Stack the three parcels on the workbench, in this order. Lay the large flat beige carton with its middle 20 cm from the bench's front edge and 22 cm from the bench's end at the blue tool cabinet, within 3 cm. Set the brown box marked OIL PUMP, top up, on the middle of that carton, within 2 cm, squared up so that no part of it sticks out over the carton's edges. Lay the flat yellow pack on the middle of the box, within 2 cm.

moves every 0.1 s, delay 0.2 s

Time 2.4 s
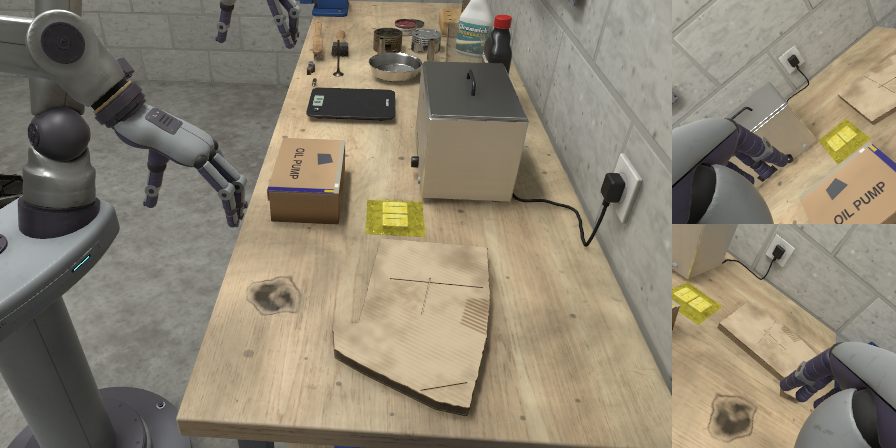C536 R452616412499600500599501488105t516488636i528615637m505616638r482616634 L464588502500600500401500511106t517512636i528385637m505384638r482384634

hold
Rt508504502i500504499m500501500
Rt541529501i502517492m500512499r500505499
Rt563562486i503527485m500527494r498516494
Rt555590463i504538472m500542482r497530486
Rt512596448i503527478m500540477r497530483
Rt485568459m500524484r497528479
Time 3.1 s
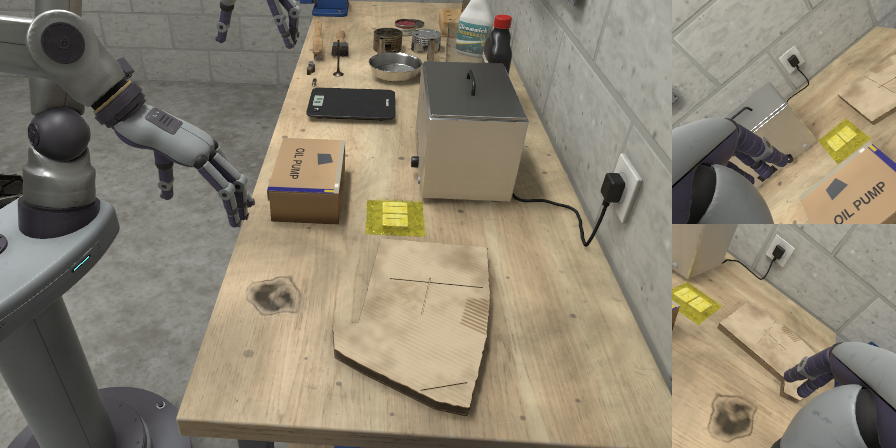C536 R452616412499600500599501488091t570527631i531636627m506635635r481626631 L464588502500600500401500511106t517512636i528385637m505384638r482384634

Ri500503496m500512488r498516485
Rt486514490i500502497m500505494
Rt492506496i500502497r500503496
R507504502499502500500r500502497
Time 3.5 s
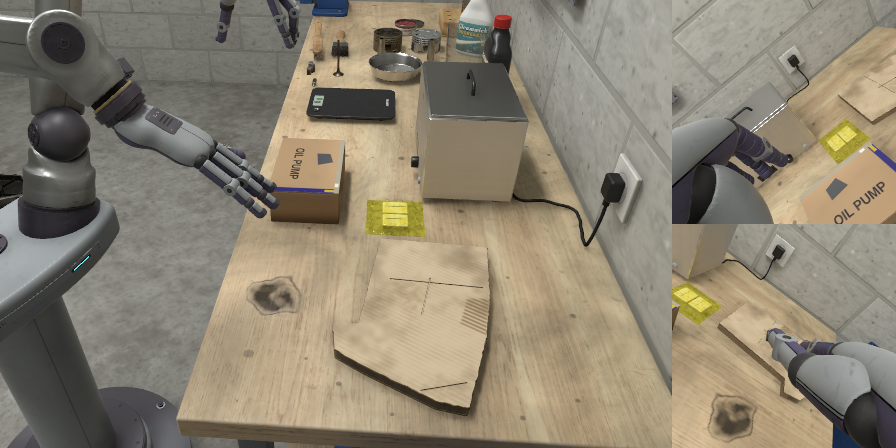C536 R452616412499600500599501488036t567610584i533656609m505668614r478659608 L464588502500600500401500511106t517512636i528385637m506384638r482384634

R517511505498504500500t497501500
R528519509497506500500t499500501r500500499
R536523511496508498500
R540527513496509497500r500499501
